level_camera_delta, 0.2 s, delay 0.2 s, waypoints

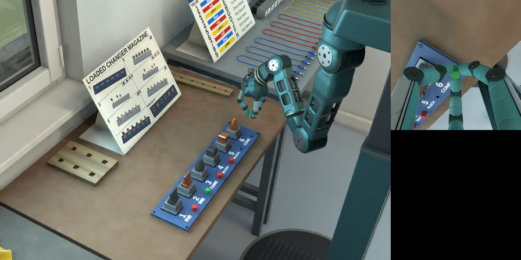R 262 1186 1568, 0 100 1, 91 0 -41, 10, tips 0 -13 151, 11 7 151, -12 7 151. Base. Camera 1264, 3 63 77, 100 -5 0

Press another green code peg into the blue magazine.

R504526445498510501490t500512494i484490490m516491490 B500500500
